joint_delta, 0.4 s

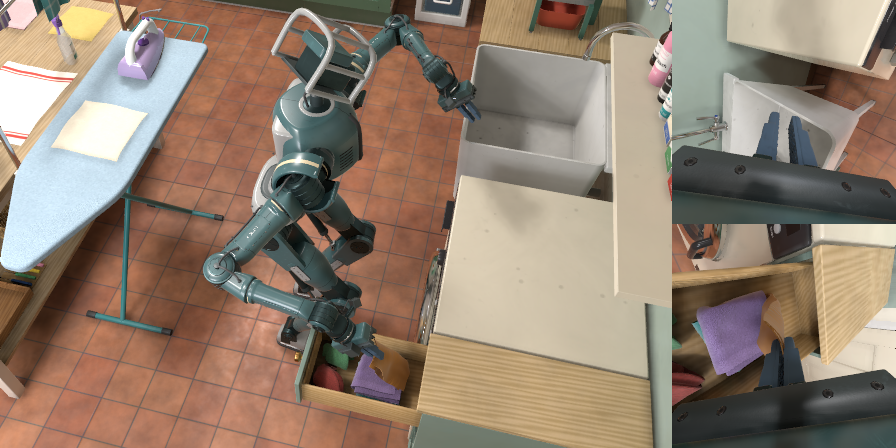R joints 118 129 -118 115 -97 49 -107, 330 -548 870, 69 2 -72, 72 4 70, 3. L joints 93 69 -78 131 62 -78 -28, 475 252 1029, 70 -3 -72, -72 2 -70, 14. Torso joints 335. Base. Camera 399 -1351 2458, -14 60 -79, 97 23 0

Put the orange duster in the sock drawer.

R494502500503496502504497 B500500500
